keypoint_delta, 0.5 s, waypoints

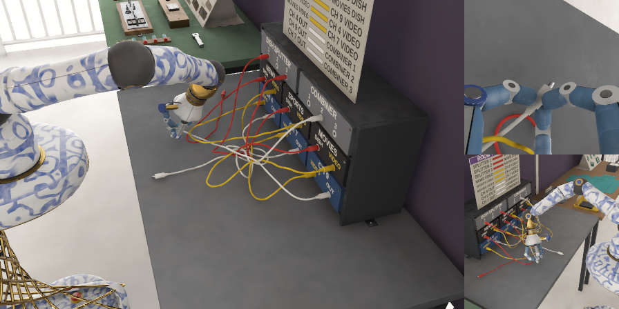R -182 766 1137, -49 84 23, 1 -27 96, 8, tips 0 -14 132, 8 4 129, -10 8 133. Base. Camera 1628, 0 60 80, 100 1 0

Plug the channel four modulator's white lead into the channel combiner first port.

R517421457522502538538509520t500506496i498500500m506493494
